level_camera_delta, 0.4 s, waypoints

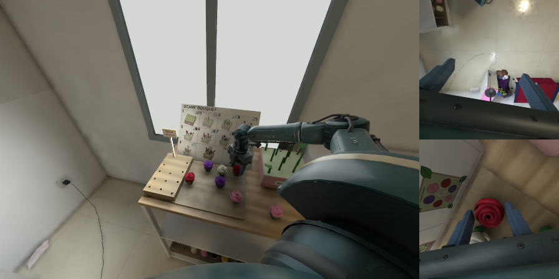R 134 546 487, 0 100 0, 52 0 -86, 52. L -413 237 -88, 1 100 0, -44 1 -90, 110. Base. Head -36 37. Camera 596, 0 60 80, 100 0 0

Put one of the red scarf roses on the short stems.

R509461500500503500490 B500500500
